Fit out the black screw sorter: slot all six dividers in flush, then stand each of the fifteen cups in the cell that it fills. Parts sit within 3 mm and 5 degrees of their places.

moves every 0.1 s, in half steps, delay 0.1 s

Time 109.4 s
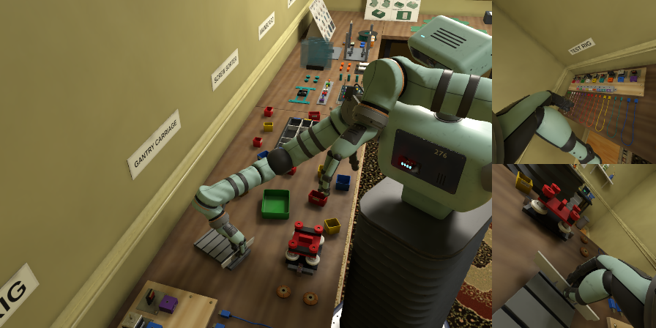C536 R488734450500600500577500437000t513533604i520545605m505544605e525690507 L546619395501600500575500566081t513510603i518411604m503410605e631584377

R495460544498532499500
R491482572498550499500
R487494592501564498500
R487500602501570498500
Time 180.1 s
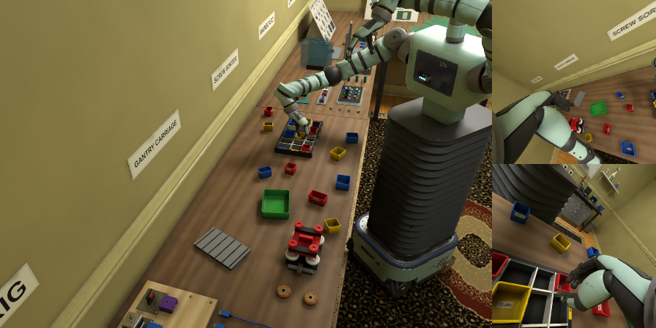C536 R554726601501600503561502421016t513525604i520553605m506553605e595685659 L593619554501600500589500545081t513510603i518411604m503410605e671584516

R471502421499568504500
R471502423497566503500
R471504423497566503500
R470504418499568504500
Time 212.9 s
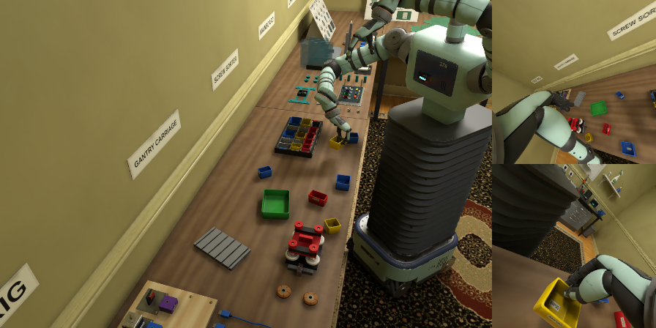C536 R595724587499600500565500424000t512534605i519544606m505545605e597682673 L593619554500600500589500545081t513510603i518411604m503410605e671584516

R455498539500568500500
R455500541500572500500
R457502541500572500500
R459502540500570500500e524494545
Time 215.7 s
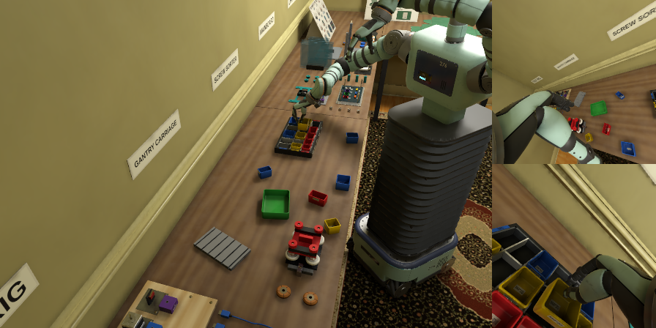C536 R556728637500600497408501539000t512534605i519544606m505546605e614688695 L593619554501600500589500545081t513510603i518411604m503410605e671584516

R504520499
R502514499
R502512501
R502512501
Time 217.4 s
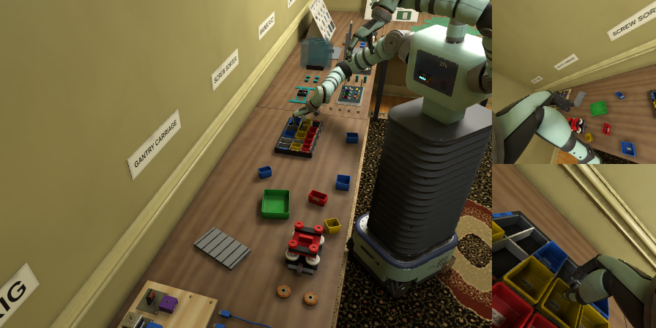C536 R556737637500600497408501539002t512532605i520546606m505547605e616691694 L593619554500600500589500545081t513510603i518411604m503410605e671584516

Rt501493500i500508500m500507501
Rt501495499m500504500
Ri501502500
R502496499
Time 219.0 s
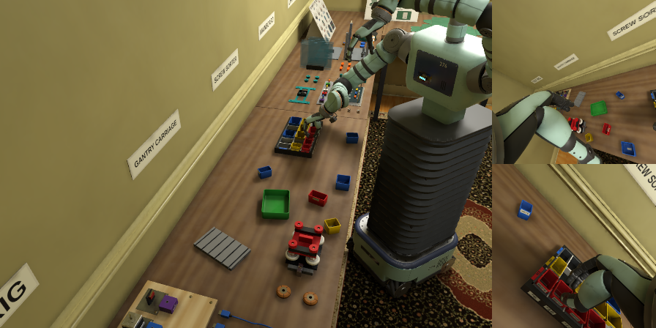C536 R566726600500600498406500535016t513525604i520554606m505554605e609701662 L593619554501600500589500545081t513510603i518411604m503410605e671584516

R535500387500496500500e504498395
R535502389500496500500e505488399
R535502387500494500500e505478399
R536502385e504468401
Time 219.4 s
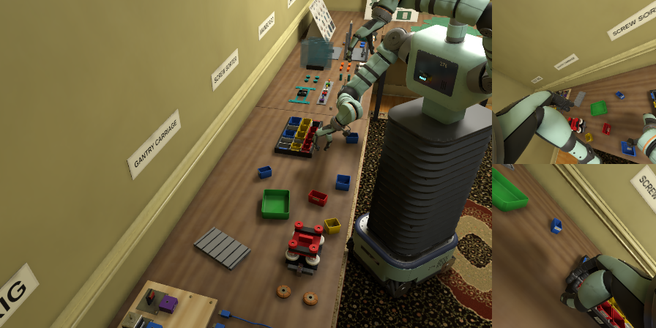C536 R574726574500600499405500532016t513525604i520554606m505554605e611701638 L593619554501600500589500545081t513510603i518411604m503410605e671584516

R535502389500496500500e505460404
R529504400500494500500e507454412
R524514418e508456429
R519520441
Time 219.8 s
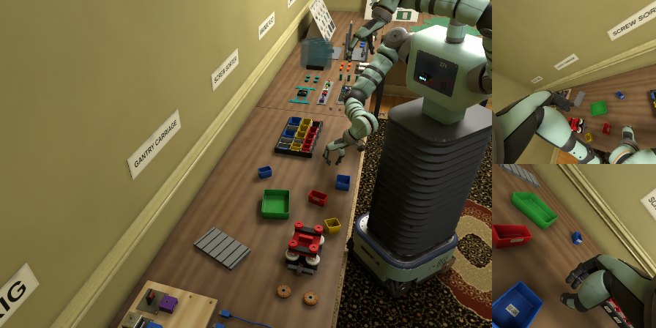C536 R581727550500600501404500528016t513525604i520554606m505554605e613693617 L593619554500600500589500545081t513510603i518411604m503410605e671584516

R509520469
R502516492498498501500
R499510502
R499504502498500499500
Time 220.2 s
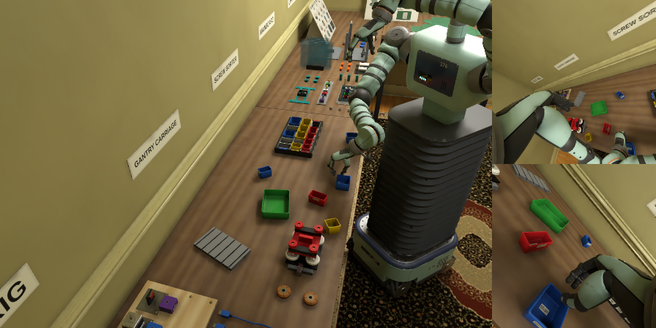C536 R583731541500600501404499527016t513525604i520554606m505554605e615689609 L594619554500600500589500545081t513510603i518411604m503410605e671584516

hold
hold
hold
hold
R503502505
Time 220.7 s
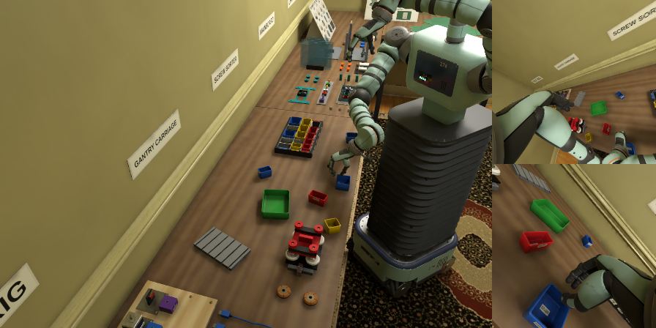C536 R583731541500600500404500527016t513525604i520554606m505554605e615689609 L593619554500600500589500545081t513510603i518411604m503410605e671584516

hold
R501502504
hold
hold
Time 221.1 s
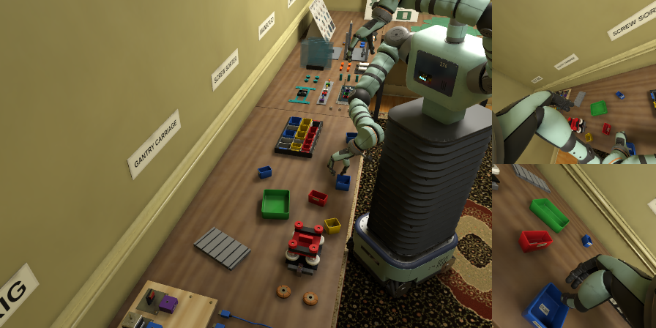C536 R583731541500600500404500527016t513525604i520554606m505554605e614689610 L593619554500600500589500545081t513510603i518411604m503410605e671584516

R502508501
R502518501
R501524502
R501528502t500501500i500496499m500497500
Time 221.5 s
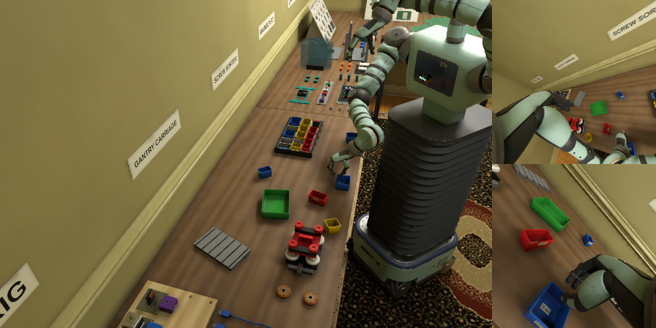C536 R583733541500600500404500527016t513525604i520554606m505554605e615689610 L593619554500600500589500545081t513510603i518411604m503410605e671584516

R502526501t500503500i500494499m500495500
R499520502i500494500m500495500
R501512502t500503500i500496500m500495500
R501504502t500503500i500495500m500495500
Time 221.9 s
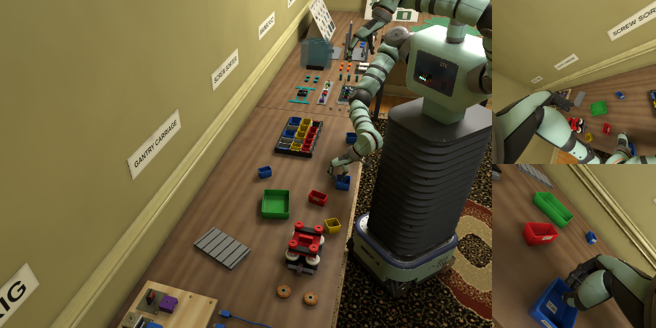C536 R583738541500600500404500527010t513527604i520549605m505550605e615690609 L593619554500600500589500545081t513510603i518411604m503410605e671584516

Rt500503501i500495500m500495500
Rt500503501i500495500m500495500
Rt500504500
Rt500502499i499498499m500499499
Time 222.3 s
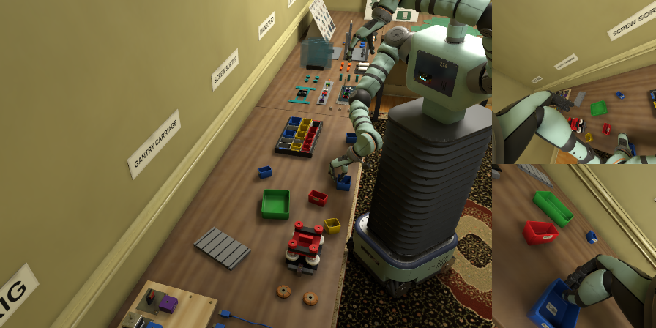C536 R583739541500600500404500527002t513530605i521544606m505544606e615690610 L593619554500600500589500545081t513510603i518411604m503410605e671584516

Rt500506498i499497499m500498499
R502498501t501510496i498496498m499496497
R502488501t501512496i498495498m499495497
R501474502
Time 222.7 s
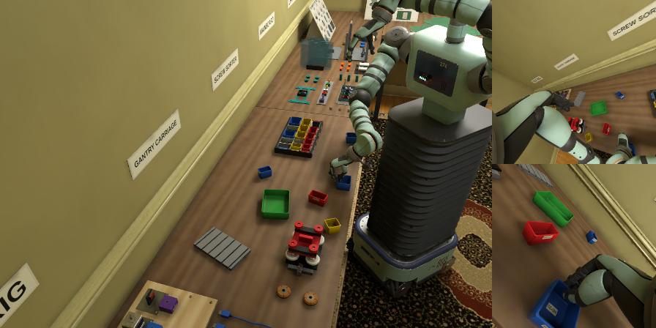C536 R583739541500600500404500527000t513531604i520543606m505543605e615690610 L593619554500600500589500545081t513510603i518411604m503410605e671584516

R501456502i499494498e489490501
R500442506
R493444523
R482454547
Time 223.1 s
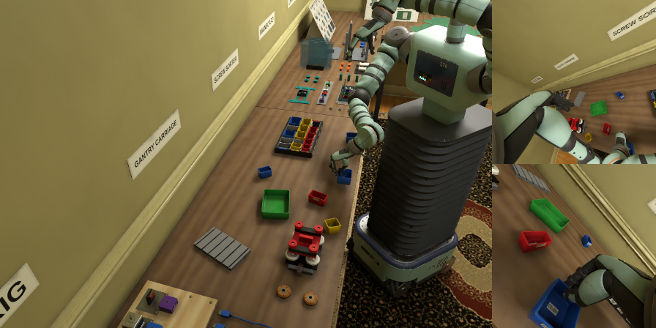C536 R583729542500600499404500527000t513531604i520542606m505543605e614689610 L593619554500600500589500545081t513510603i518411604m503410605e671584516

R469472576
R460490601e478532583
R457500610502502501500e475526591
R457502610e477518591
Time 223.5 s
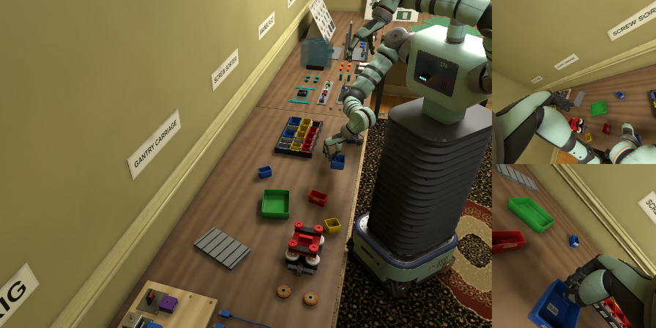C536 R577722557500600499404500527000t513531604i521542605m505543605e611695624 L593619554500600500589500545081t513510603i518411604m503410605e671584516

R455502612502504501500e481512594
R454502614e481502599
R453502616e482492603
R454502614501502498500e484484604
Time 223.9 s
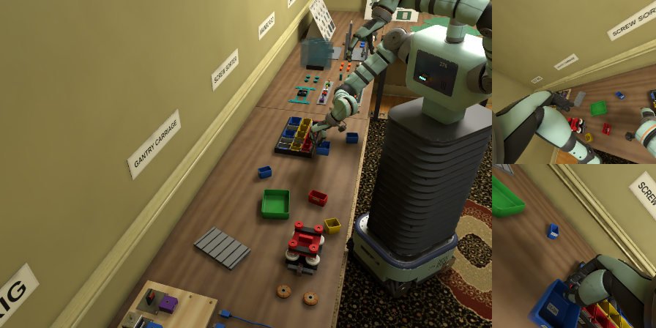C536 R566722582499600500404500529000t513531604i521542605m505543605e606699646 L593619554500600500589500545081t513510603i518411604m503410605e671584516

R457500610e488478599
R458500607e495474594
R456500608502502501500e500468592
R455500612502504501500e504462591
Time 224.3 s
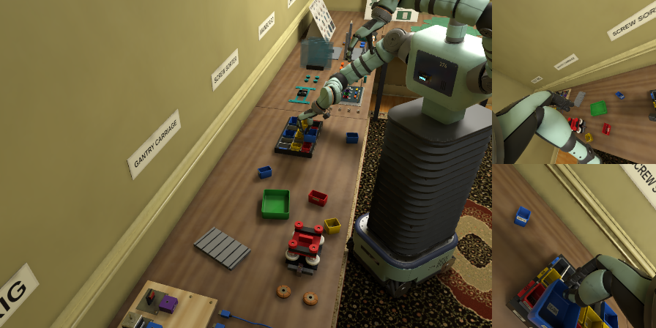C536 R556722607500600499405501530000t513531604i521542605m505543605e604694669 L593619554500600500589500545081t513510603i518411604m503410605e671584516

R456500614
R458500608
R465508590500502500500
R474516567
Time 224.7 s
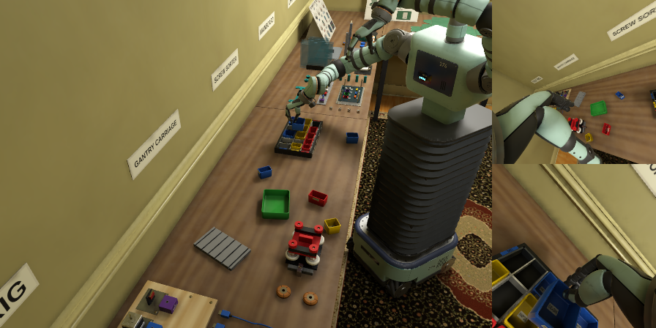C536 R546722631500600500405500531000t513531604i521542605m505543605e607686689 L593619554500600500589500545081t513510603i518411604m503410605e671584516

R485520537
R496518513
R501512504
hold
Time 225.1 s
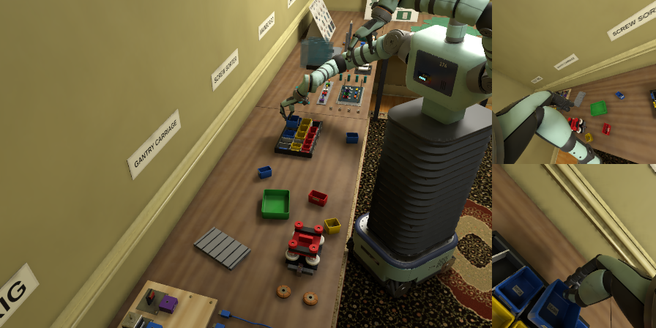C536 R542726641501600500405501532000t513531604i521542605m505543605e610684694 L593619554501600500589500545081t513510603i518411604m503410605e671584516

hold
hold
hold
hold
R504498495
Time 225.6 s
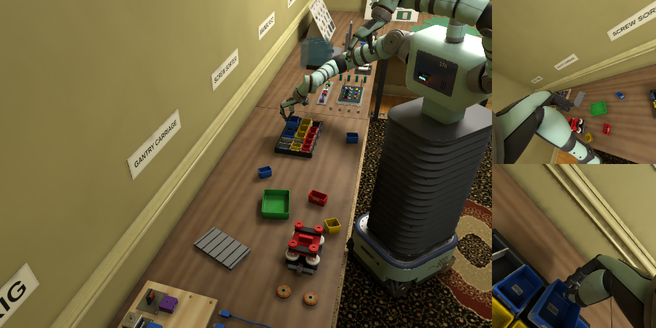C536 R542726642501600500405501532000t513531604i521542605m505543605e610684694 L593619554500600500589500545081t513510603i518411604m503410605e671584516

hold
hold
hold
R501506502496506499500
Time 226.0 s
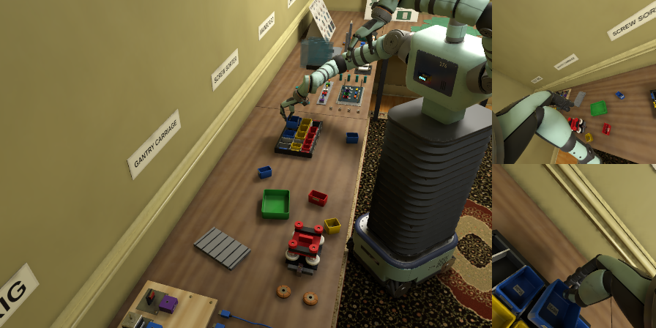C536 R542726641500600500405500532000t513531604i521542605m505543605e610684694 L593619554501600500589500545081t513510603i518411604m503410605e671584516

R501512504492510498500
R501518502494506498500
R500520500i498494497m500496498
R502518501
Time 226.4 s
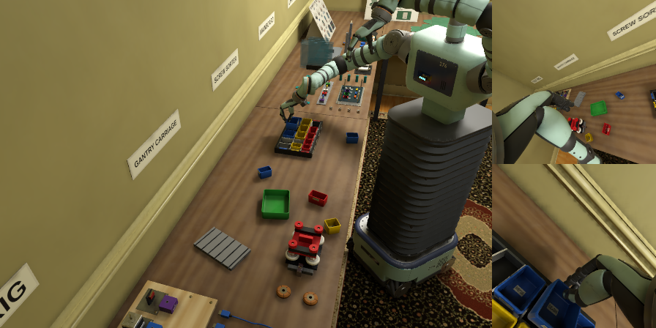C536 R542729642502600496407503536000t513531604i521542605m505543605e610685694 L593619554500600500589500545081t513510603i518411604m503410605e671584516

R502514499
R502512499
R502510501
R502508501
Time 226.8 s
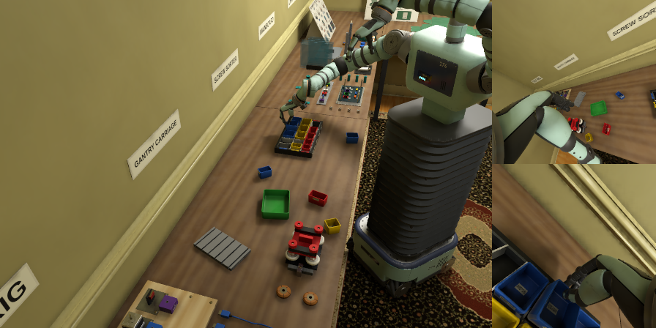C536 R542732642502600496407503536000t512531604i521542605m505543605e611687693 L593619554500600500589500545081t513510603i518411604m503410605e671584516

hold
hold
hold
R502498499
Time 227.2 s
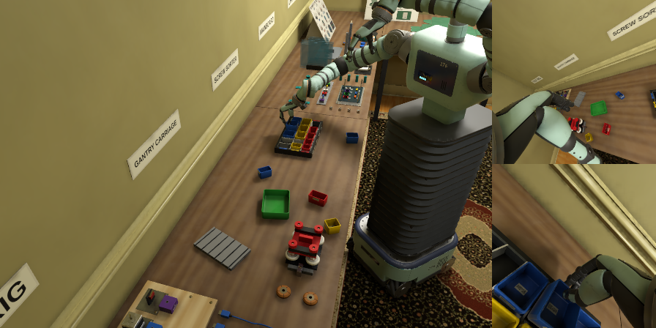C536 R542732642501600496407503536000t512531604i521541605m505543605e611687693 L593619554500600500589500545081t513510603i518411604m503410605e671584516

R502488499
R502482499
R504482499
R504488499
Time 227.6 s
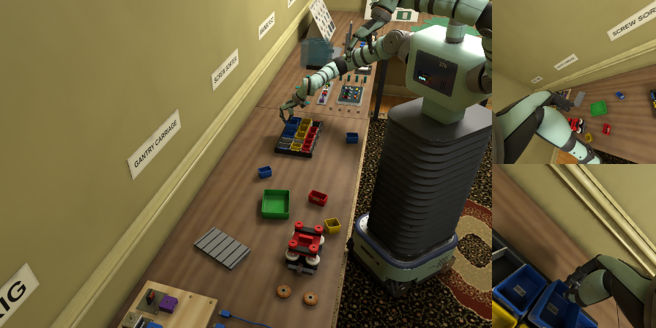C536 R542730642502600496407503536000t512531604i521542605m505543605e611686693 L593619554501600500589500545081t513510603i518411604m503410605e671584516

hold
hold
hold
hold
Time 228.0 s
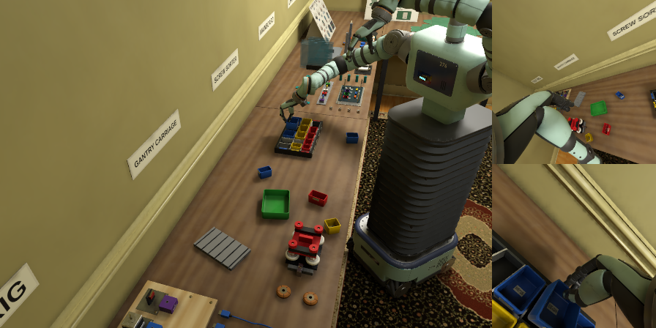C536 R542729642502600496407503536000t512531604i521542605m505543605e610686694 L593619554500600500589500545081t513510603i518411604m503410605e671584516

R500502500506506495500
R500502500509510492500
R503506497506506493500
R503510497
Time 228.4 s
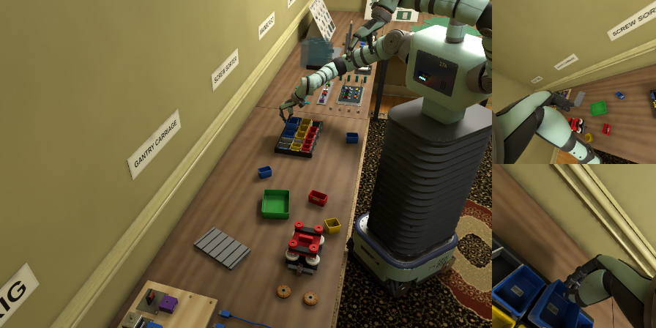C536 R542729642505600500409505541000t512531604i521542605m505543605e609686691 L593619554500600500589500545081t513510603i518411604m503410605e671584516

R502510501
R502512501
R502512501
R502510499
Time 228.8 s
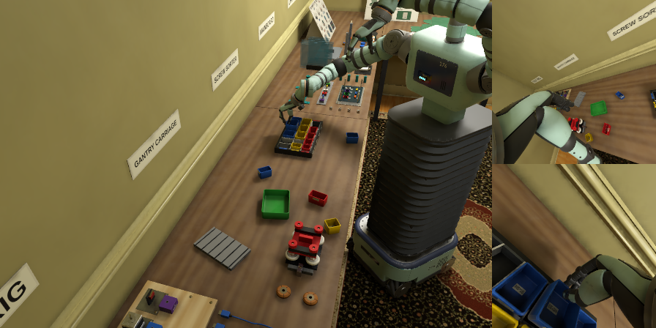C536 R542732642506600500409505541000t512531604i521542605m505543605e609687690 L593619554500600500589500545081t513510603i518411604m503410605e671584516

R502508499
Rt502512496
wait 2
R502502499
R502508499
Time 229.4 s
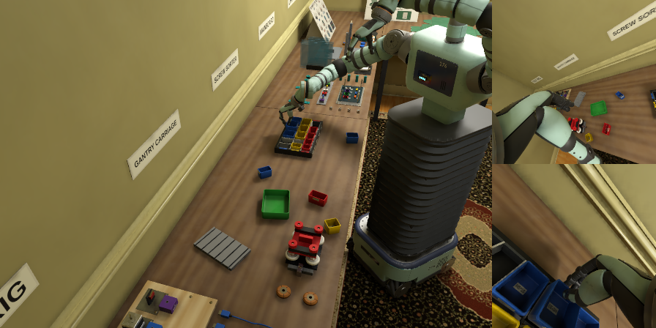C536 R541733642506600500409505541000t513531604i521542605m505543605e609687690 L593619554501600500589500545081t513510603i518411604m503410605e671584516

R502514499
R504518499t502509498i498496499m500497499
R504516499t501503499i499499499m500499499
R502510499t500499500i500500499m500501500
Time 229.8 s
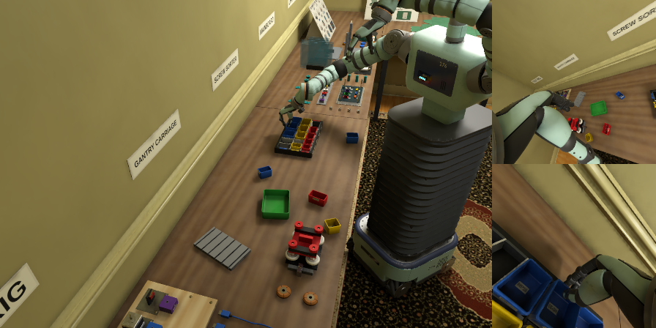C536 R542736642506600500409505541000t513531604i521542605m505543605e610688689 L593619554501600500589500545081t513510603i518411604m503410605e671584516

Rt500499500i500501500m500501500
Rt500498500i501502500m500502500
Rt500498500i500503500m500503500
Rt500495500i501508500m500507500
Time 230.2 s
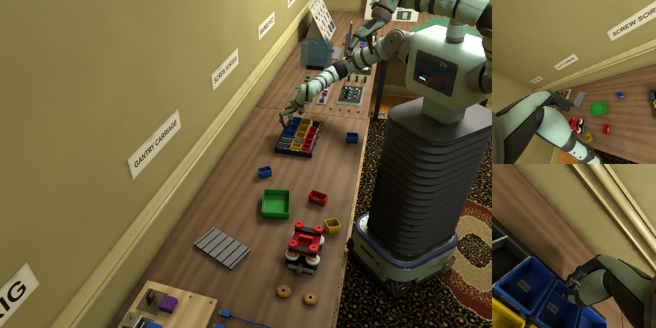C536 R542737642506600500409505541002t513529605i520543605m505545605e610689689 L593619554500600500589500545081t513510603i518411604m503410605e671584516

Ri500510500m500508500
Rt500498500i500509501
R502490499i499507501
R502476499e493486504
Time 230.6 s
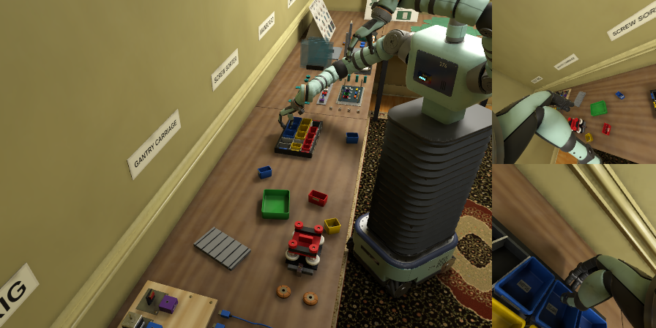C536 R542737642506600500409505541015t512525605i521552605m505553605e610689689 L593619554501600500589500545081t513510603i518411604m503410605e671584516

R502458501499498502500i499500500e489478509
R502444499499494502500
R499438496499480502500i500498500
R495436490499462504500
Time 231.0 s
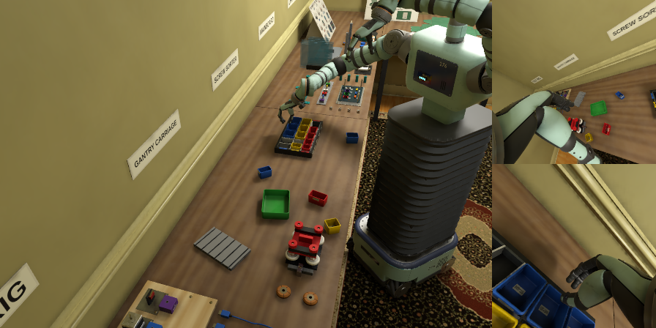C536 R542728642505600500408505539016t512525605i520555605m505554605e608685691 L593619554501600500589500545081t513510603i518411604m503410605e671584516

R493444488498450506500
R491452489498444506500
R493462490499452504500
R496474493499468504500
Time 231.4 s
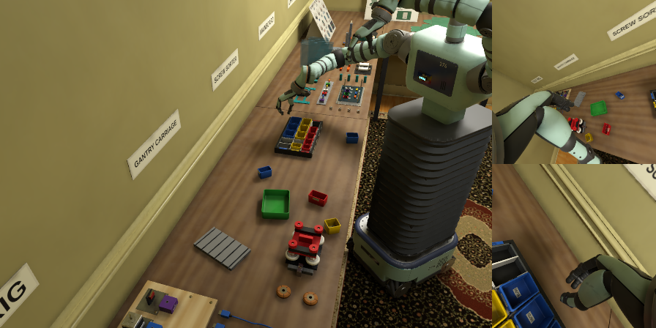C536 R539716639501600500400501504016t512525605i520553605m505554605e608677698 L593619554501600500589500545081t513510603i518411604m503410605e671584516

R499488496499482504500
R501496498
hold
hold
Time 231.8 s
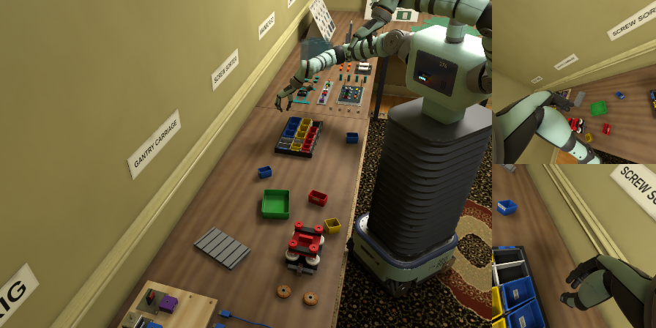C536 R538712638499600500401499488016t512525605i520553605m505554605e609675700 L593619554501600500589500545081t513510603i518411604m503410605e671584516

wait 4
R504502499
hold
hold
R502500501
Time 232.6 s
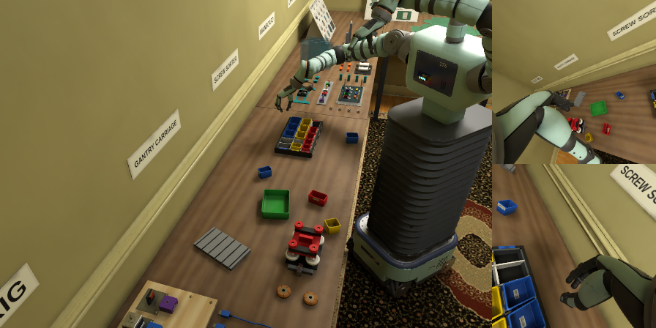C536 R539712638499600500401499488016t512525605i520553605m505554605e609675700 L593619554501600500589500545081t513510603i518411604m503410605e671584516

B502503499
B505509497
B509516494
B514523492
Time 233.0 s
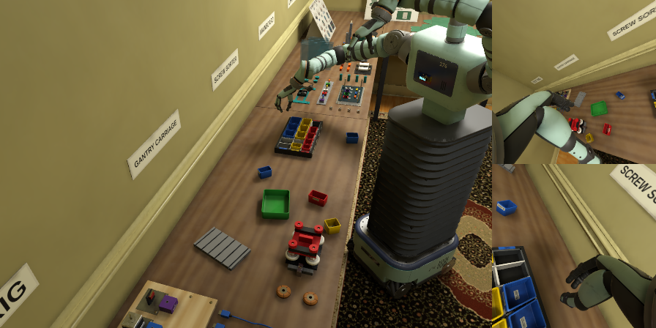C536 R539712637499600500401499489016t512525605i520553605m505554605e609675698 L593619553501600499590500545081t513510603i518411604m503410605e671584514

B518530489
B521536487
B524541485
B527546483
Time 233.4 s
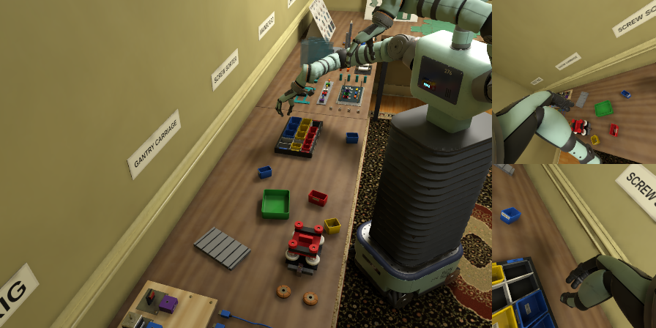C536 R539712627499600500400499493016t512525605i520553605m505554605e611675687 L590619540500600499591500541081t513510603i518411604m503410605e667584500

R500500492501500498500 B530551482
B533554481
R500500494 B534557480
B535558479
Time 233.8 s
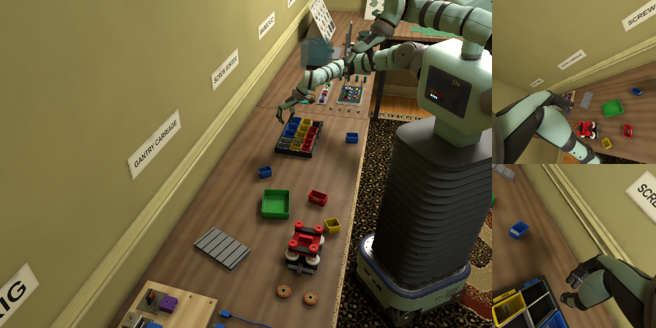C536 R538712608500600500400500498016t512525605i520553605m505554605e613675665 L584619519501600500593500536081t513510603i518411604m503410605e659584476

B536559479
B536559479
B535558479
B533556479
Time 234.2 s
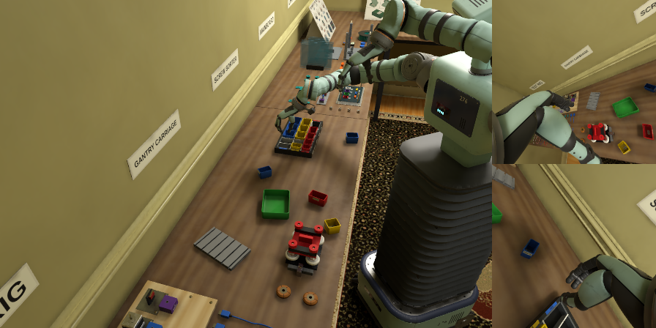C536 R536712589500600500400500505016t512525605i520553605m505554605e615675640 L576619497500600500595500530081t513510603i518411604m503410605e648584449

B532554480
B530550482
B527546484
B524541486
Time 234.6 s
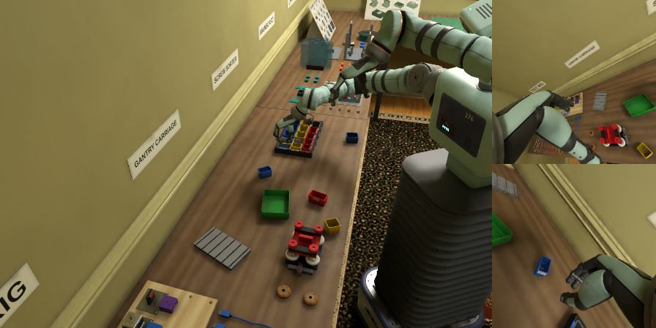C536 R533712571500600500401500511016t512525605i520553605m505554605e615674618 L567619476500600500597500524081t513510603i518411604m503410605e636584425

B521536487
B518529489
B514523492
B509516494
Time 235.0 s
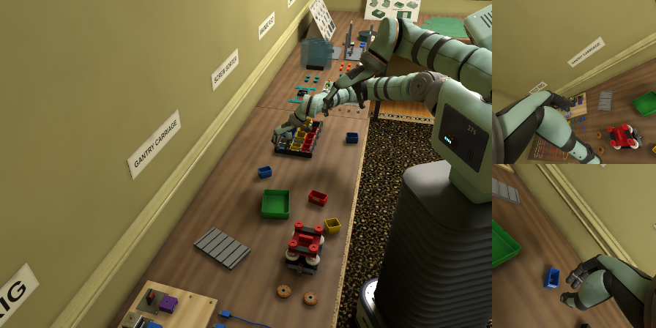C536 R530712559500600500401500514016t512525605i520553605m505554605e614674602 L561619464500600500598500520081t513510603i518411604m503410605e627584409

B505508497
hold
hold
hold
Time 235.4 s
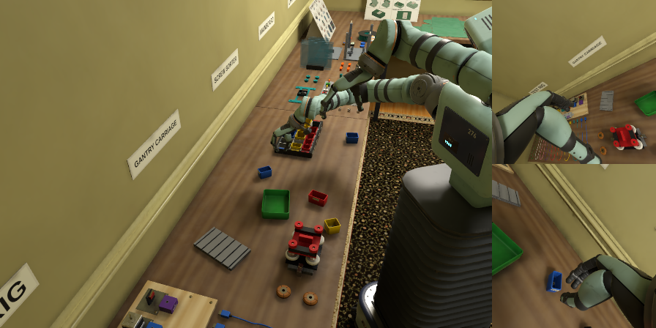C536 R530712557500600500401500515016t512525605i520553605m505554605e614674598 L560619462500600500598500520081t513510603i518411604m503410605e625584404

hold
hold
hold
hold
